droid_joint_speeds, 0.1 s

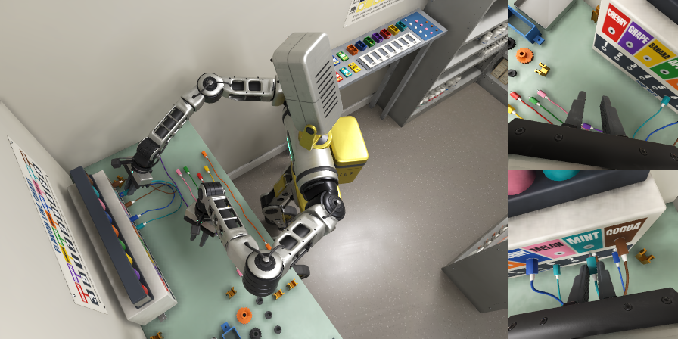R joints 96 9 -112 56 -87 44 -154, 667 -15 149, 51 25 -82, 44 -90 0, 14. L joints 118 39 -118 119 -97 88 -53, 431 214 198, 28 35 -89, 78 -63 0, 25. Torso joints 458. Base. Camera 349 559 1277, -11 -47 -88, -99 14 5

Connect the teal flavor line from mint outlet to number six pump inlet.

[0.00, -0.04, 0.00, -0.04, 0.04, 0.09, -0.03, 1.00, 0.00, 0.00, 0.00, 0.00, 0.00, 0.00, 0.00, 0.77, 0.000, 0.000, 0.000, 0.00]
